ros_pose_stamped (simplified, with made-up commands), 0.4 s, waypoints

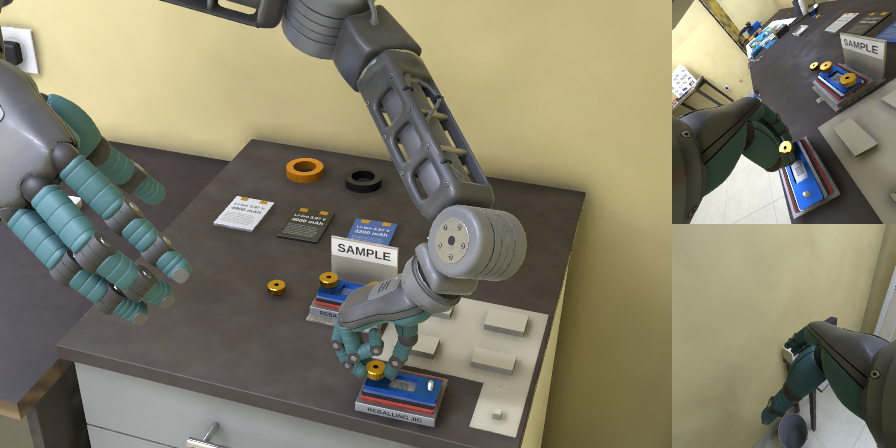R 571 -59 1243, 46 52 -72, 81 -58 10, 96, tips 15 -12 123, 21 106 124, 4 106 125, -13 107 122. L 475 298 847, 1 -1 -100, 94 34 0, 16, tips 15 -32 124, 24 -62 125, 6 -62 125, -10 -43 55. Base. Camera 966 -362 1547, -54 65 -53, 77 64 -1
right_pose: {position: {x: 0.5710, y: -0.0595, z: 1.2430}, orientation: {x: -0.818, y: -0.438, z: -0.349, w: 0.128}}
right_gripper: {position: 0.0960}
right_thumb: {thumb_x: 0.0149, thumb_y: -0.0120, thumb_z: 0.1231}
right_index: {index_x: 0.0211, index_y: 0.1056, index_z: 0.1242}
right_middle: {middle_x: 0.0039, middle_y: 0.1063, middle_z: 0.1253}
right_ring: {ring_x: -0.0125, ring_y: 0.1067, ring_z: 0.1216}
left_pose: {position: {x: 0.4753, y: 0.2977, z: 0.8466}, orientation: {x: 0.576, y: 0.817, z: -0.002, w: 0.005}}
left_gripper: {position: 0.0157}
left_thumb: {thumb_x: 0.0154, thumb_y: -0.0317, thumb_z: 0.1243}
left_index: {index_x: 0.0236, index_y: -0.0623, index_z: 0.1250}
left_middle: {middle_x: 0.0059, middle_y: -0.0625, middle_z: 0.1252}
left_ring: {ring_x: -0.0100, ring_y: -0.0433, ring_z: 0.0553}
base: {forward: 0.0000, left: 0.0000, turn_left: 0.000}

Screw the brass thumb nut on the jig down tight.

right_pose: {position: {x: 0.5709, y: -0.0597, z: 1.2429}, orientation: {x: -0.818, y: -0.438, z: -0.349, w: 0.129}}
left_pose: {position: {x: 0.4748, y: 0.2963, z: 0.8465}, orientation: {x: 0.774, y: 0.633, z: 0.001, w: 0.001}}
left_gripper: {position: 0.0008}
left_thumb: {thumb_x: 0.0124, thumb_y: -0.0466, thumb_z: 0.1193}
left_index: {index_x: 0.0225, index_y: -0.0558, index_z: 0.1235}
left_middle: {middle_x: 0.0058, middle_y: -0.0561, middle_z: 0.1227}
left_ring: {ring_x: -0.0100, ring_y: -0.0428, ring_z: 0.0557}
base: {forward: -0.0001, left: 0.0002, turn_left: 0.000}
